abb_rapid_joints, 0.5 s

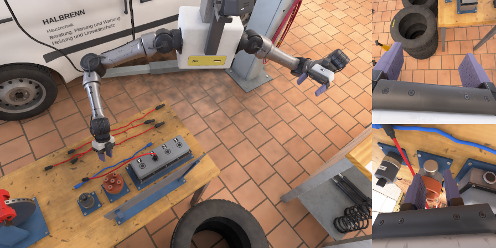R joints 23 74 -35 93 66 -53 -29, 509 -549 126, 47 -1 -88, -62 71 -33, 32. L joints 18 65 29 117 114 -91 140, 387 412 476, 45 -71 -55, -89 -36 -27, 94. Torso joints 358. Camera 1040 -337 1263, -52 16 -84, 12 99 11
T_ROB_R: MoveAbsJ [23.1,73.9,-35.5,93.4,66.4,-52.8,-28.7], vmax, fine, tool0;
T_ROB_R: g_MoveTo 31.8;
T_ROB_L: MoveAbsJ [17.6,65.0,28.5,116.7,114.4,-90.9,140.0], vmax, fine, tool0;
T_ROB_L: g_MoveTo 94.0;
Set_torso [358.3];

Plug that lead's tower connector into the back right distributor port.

T_ROB_R: MoveAbsJ [31.3,69.4,-36.9,71.2,71.6,-56.0,-66.5], vmax, fine, tool0;
